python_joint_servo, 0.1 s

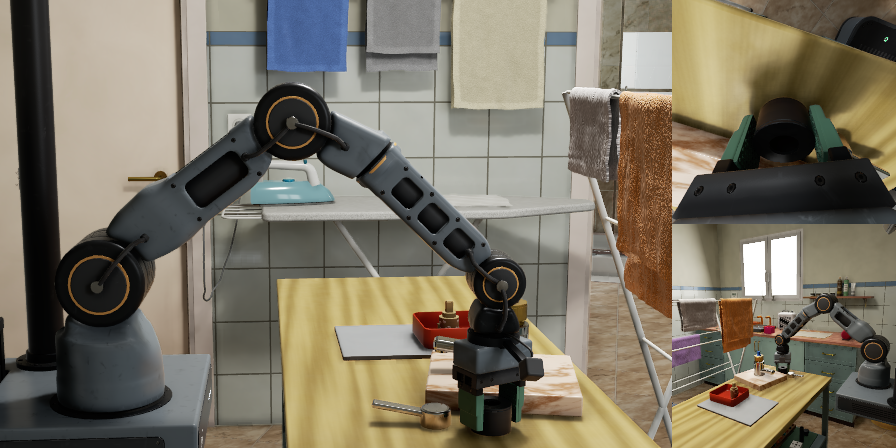R joints 1 44 91 0 46 62, 568 -12 23, -1 0 -100, -90 -45 0, 55. Torso joints 505. Base. Camera 272 -1264 493, 7 98 -16, 100 -7 0
arm.servo_j([0.025, 0.764, 1.580, 0.006, 0.803, 1.081])
arm.gripper.move(0.055)
torso.move(0.505)
base.move(0.000, 0.000, 0.000)

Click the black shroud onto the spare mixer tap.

arm.servo_j([0.022, 0.696, 1.576, 0.005, 0.870, 1.049])
arm.gripper.move(0.045)
